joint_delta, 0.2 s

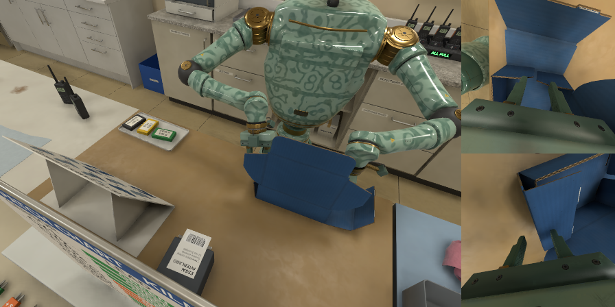R joints 66 43 -82 121 63 -81 115, 462 -106 93, 44 26 -86, 10 93 34, 49. L joints 74 34 -80 96 104 -106 -3, 487 156 84, 1 -1 -100, 99 -13 2, 44. Torso joints 333. Base. Camera 1026 -59 717, -67 -18 -72, -30 95 4

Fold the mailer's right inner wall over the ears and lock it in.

R503448494474501468527496 L489496498487496507489501 T499 B500500500
